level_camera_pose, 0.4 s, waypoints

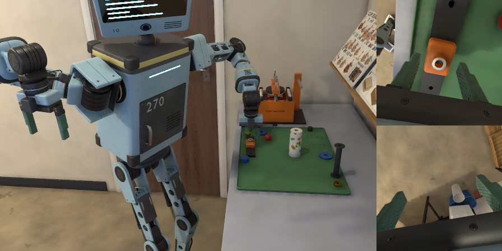R -418 393 848, 1 100 0, 91 -1 -42, 110. L 255 789 1486, 0 100 0, 99 0 -15, 58. Base. Camera 1627, -3 43 90, 100 7 0
R395598462501600500591499458110 L564697621500600500599500485058 B500500500

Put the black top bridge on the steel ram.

L564705621500600500599500485058
